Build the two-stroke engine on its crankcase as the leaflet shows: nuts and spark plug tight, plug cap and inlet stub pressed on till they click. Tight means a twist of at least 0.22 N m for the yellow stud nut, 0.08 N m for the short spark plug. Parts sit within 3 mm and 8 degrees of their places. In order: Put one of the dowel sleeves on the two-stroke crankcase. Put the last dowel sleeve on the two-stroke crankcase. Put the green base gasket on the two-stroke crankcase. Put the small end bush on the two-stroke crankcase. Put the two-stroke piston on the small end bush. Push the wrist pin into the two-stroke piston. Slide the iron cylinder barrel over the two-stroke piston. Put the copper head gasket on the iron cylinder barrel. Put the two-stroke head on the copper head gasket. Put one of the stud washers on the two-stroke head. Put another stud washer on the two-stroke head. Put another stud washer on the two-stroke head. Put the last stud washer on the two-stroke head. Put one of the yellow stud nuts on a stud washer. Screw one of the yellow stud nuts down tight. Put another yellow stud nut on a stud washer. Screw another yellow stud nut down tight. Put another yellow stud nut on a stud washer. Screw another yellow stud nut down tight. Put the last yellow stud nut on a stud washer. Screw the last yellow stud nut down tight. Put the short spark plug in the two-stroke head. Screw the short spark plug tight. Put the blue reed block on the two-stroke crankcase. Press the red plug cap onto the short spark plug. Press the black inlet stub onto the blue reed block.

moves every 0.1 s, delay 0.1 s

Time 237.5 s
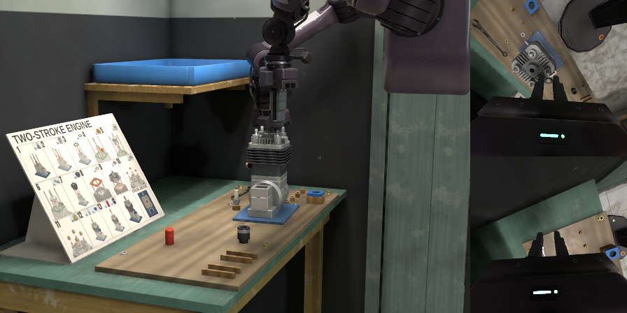C509 R530583773518596523579500438022e579474755 L526550688500600500547500412017e518454619

L501507499
L501504499
L501502498
hold
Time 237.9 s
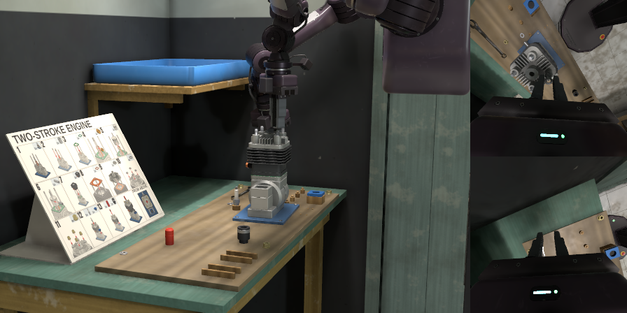C509 R530583773519595523579500438022e579474755 L526553689500600499546499411017e517456620

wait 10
L501500498
hold
hold
L501499498
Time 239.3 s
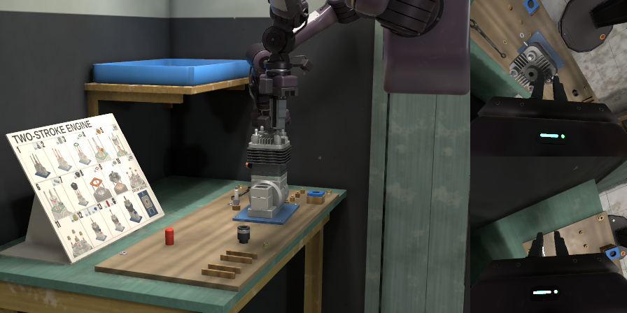C509 R530583773519595523579500438022e579474755 L526554688500600499546499411017e517456620

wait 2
L502500499
L503502499501500501500
L503505499
L502507498
L501508498
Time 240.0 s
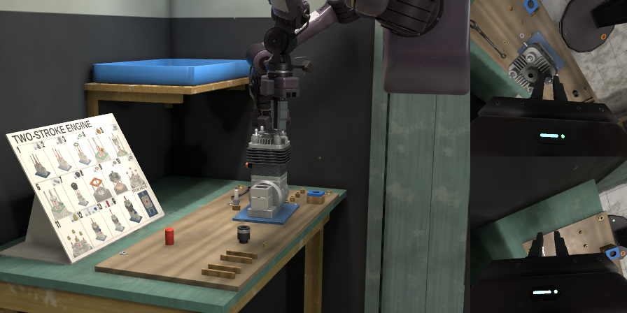C509 R530583773519595523579500438022e579474755 L527555689499600500546500411017e517457620

L500507498
L500504498
hold
hold
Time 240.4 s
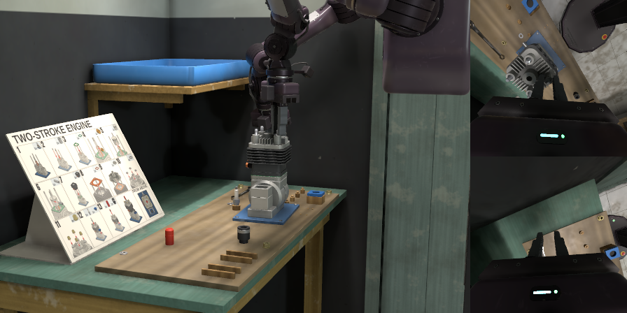C509 R530583773519596523579500438022e579474755 L527558689500600500546500411017e517458620

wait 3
L501499498500500500510
L501499498500500500509
hold
hold
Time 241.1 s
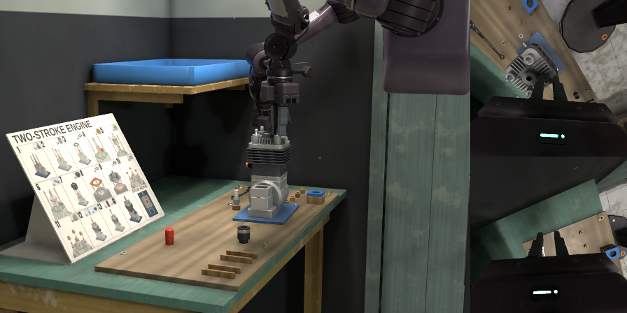C509 R530583773519595523579500438022e579474755 L527558689500600500546501411017e517459620

hold
hold
hold
hold
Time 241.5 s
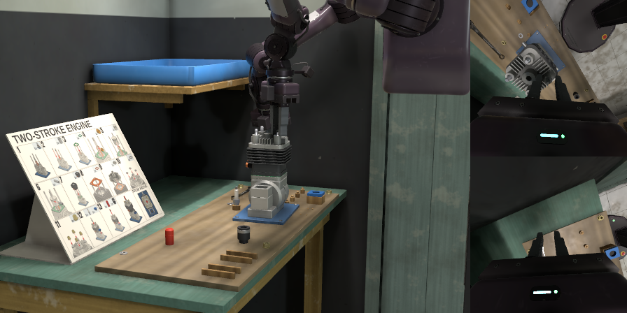C509 R530583773519595523579500438022e579474755 L527558688500600500546500411026e517458620

hold
hold
L500491498
L499483497500498500500
L494484492500495499500
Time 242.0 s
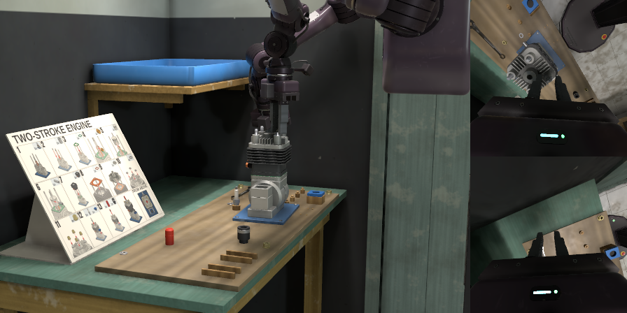C509 R530583773519595523579500438022e579474755 L526556688499600500547500411026e517458620

L488490486501492499500
L478495478501486499500
L470501471501481499500
L464508466501477499500
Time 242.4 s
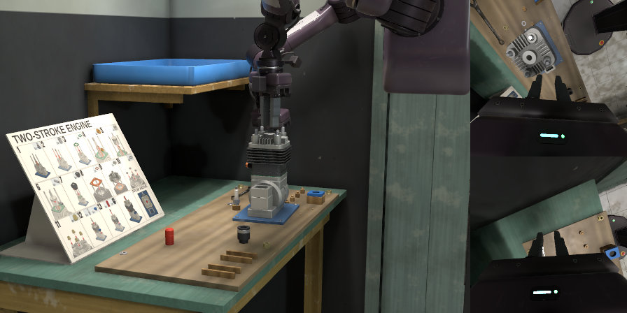C509 R530583773518596523579500438022e579474755 L519552681501600501561500421026e514456612

L462515463501474499500
L462520462502473499500
L462522463502474499500
L461523462502474499500
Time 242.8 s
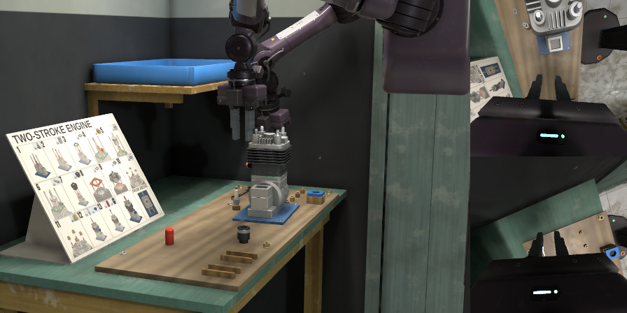C509 R530583773519595523579500438022e579474755 L502560665502600504587500451026e508461595

L462524463502473499503
L462524463502473500500
L461523464502474500500
L461523463502474500500
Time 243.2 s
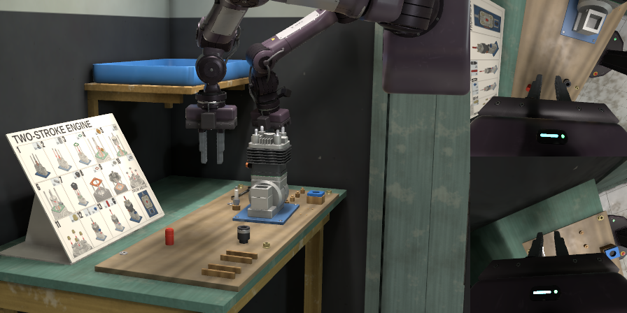C509 R530583773519595523579500438022e579474756 L484570649501600508600500490026e506470581

L461523463502474501500
L462523463502474501500
L462523464502474501500
L461523463502473501500
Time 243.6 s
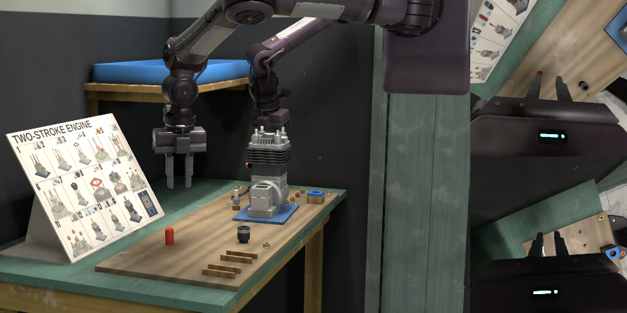C509 R530583773519595523579500438022e579474756 L466581633497599510595500531029e507477572

L461523464502474502500
L463522466502475502500
L467520468501477502500
L472517473501481502500
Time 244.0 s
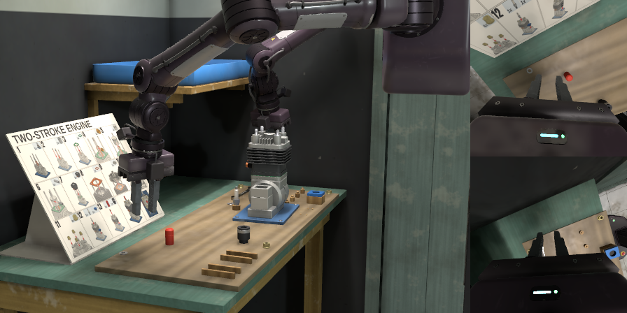C509 R530583772519595523579500438022e579474756 L449592617491599510576500566029e507486569

L478514479501484502500
L487515487501490501500
L495516494500496501500
L499512498
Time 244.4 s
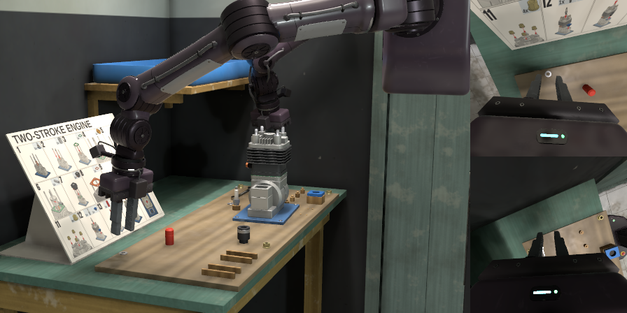C509 R530583772519595523579500438022e579474756 L440600609488599510561500579029e507493572

L500508500
L501505500500500500500
L502502500
L502500500
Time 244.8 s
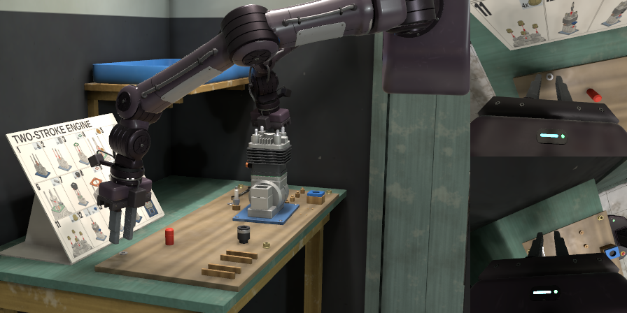C509 R530583773519595523579500438022e579474756 L439603609488599509560500580029e507496575

hold
hold
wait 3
L502498500
hold
